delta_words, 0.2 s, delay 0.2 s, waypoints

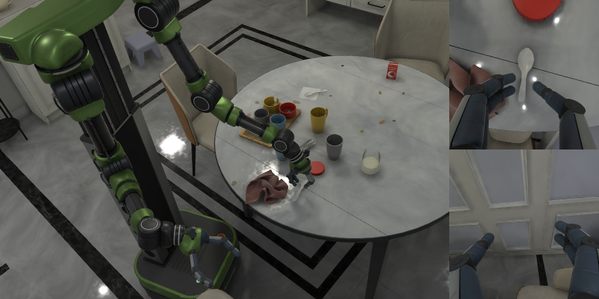R -166 1074 596, 71 26 -65, -67 0 -74, 100, tips 0 -59 145, 12 58 146, -12 58 146. L 115 1391 1129, 0 100 0, 83 0 -56, 28, tips 0 23 145, 12 -22 147, -12 -22 146. Base. Camera 2188, -10 71 70, 99 15 0

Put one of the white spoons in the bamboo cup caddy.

R right 0 tipaway 0 close 1t500500500i500500500m500500500 L down 30 cw 1 close 8t500496500i500504500m500505500 B500500500
